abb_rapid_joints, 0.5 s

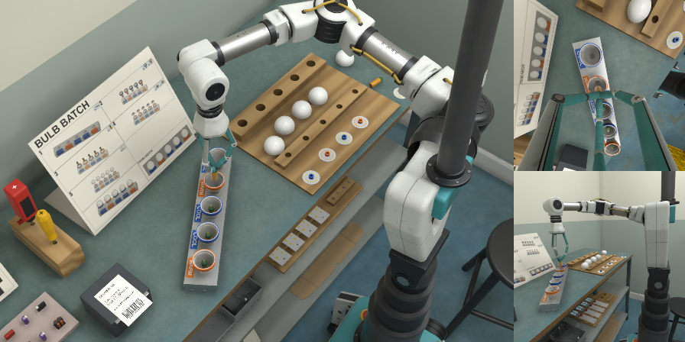R joints 106 12 -96 79 -78 89 77, 536 85 142, 0 0 -100, -98 20 0, 2, tips 0 -6 199, 6 3 199, -9 5 200. Torso joints 296. Base. Camera -160 900 1488, 35 -50 -79, -82 -57 0
MoveAbsJ [106.1,12.3,-96.2,79.0,-78.3,88.5,77.3], vmax, fine, tool0;
g_MoveTo 2.1;
Set_thumb [0.0,-5.8,199.1];
Set_index [5.7,3.1,199.4];
Set_middle [-8.9,4.9,199.8];
Set_torso [296.1];
Set_base [0.0,0.0,0.0];

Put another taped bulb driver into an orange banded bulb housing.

MoveAbsJ [102.7,12.3,-98.0,79.4,-81.0,85.4,77.5], vmax, fine, tool0;
g_MoveTo 0.0;
Set_thumb [0.0,-1.2,197.6];
Set_index [-0.9,-0.7,197.1];
Set_middle [-2.5,0.7,196.6];
Set_base [0.0,0.1,0.0];
